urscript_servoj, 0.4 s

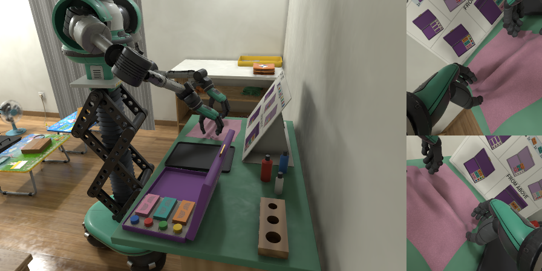R joints 67 40 -106 102 20 -55 88, 457 -99 832, 1 1 -100, 100 9 1, 42, tips 14 18 124, 21 75 125, 4 75 126, -13 76 121, -28 78 109. L joints 12 15 -25 93 18 -59 -1, 488 95 831, 1 0 -100, -90 43 -1, 42, tips 15 -18 125, 21 -75 125, 4 -75 125, -12 -75 122, -28 -77 109. Torso joints 367. Base. Camera 499 -1200 1358, -6 89 -45, 100 6 -2
servoj([1.1657, 0.7058, -1.8565, 1.7785, 0.3443, -0.9533, 1.5412]) # right
rq_move(142) # right
set_thumb([0.014, 0.018, 0.124]) # right
set_index([0.021, 0.075, 0.125]) # right
set_middle([0.004, 0.075, 0.126]) # right
set_ring([-0.013, 0.076, 0.121]) # right
set_little([-0.028, 0.078, 0.109]) # right
servoj([0.2054, 0.2550, -0.4283, 1.6309, 0.3072, -1.0331, -0.0103]) # left
rq_move(144) # left
set_thumb([0.015, -0.018, 0.125]) # left
set_index([0.021, -0.075, 0.125]) # left
set_middle([0.004, -0.075, 0.125]) # left
set_ring([-0.012, -0.075, 0.122]) # left
set_little([-0.028, -0.077, 0.109]) # left
set_torso([0.367])
set_base([0.000, 0.000, 0.0000])

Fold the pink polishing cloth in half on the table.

servoj([1.1595, 0.7061, -1.8569, 1.7752, 0.3382, -0.9504, 1.5435]) # right
rq_move(144) # right
set_middle([0.004, 0.076, 0.126]) # right
set_little([-0.028, 0.077, 0.109]) # right
servoj([0.2054, 0.2552, -0.4281, 1.6233, 0.3091, -1.0265, -0.0128]) # left
rq_move(145) # left
set_index([0.021, -0.075, 0.126]) # left
set_middle([0.004, -0.075, 0.126]) # left
set_ring([-0.012, -0.076, 0.122]) # left
set_little([-0.028, -0.078, 0.109]) # left
set_base([0.000, 0.000, -0.0001])
